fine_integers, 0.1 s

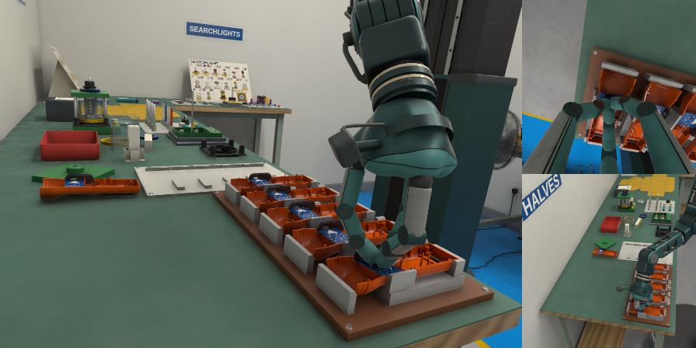R 282 349 49, 0 0 -100, -18 -98 0, 0, tips 0 -5 150, 8 5 151, -8 4 151. Base. Camera 537 634 225, -35 -90 -27, -94 34 8
28206,34917,4857,-31248,2832,-7,0,0,-528,15014,797,460,15074,-756,436,15076,0,0,0

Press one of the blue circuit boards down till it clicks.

28180,34601,4549,-31296,2823,2,0,0,46,14694,133,60,14722,-47,-11,14667,0,0,0
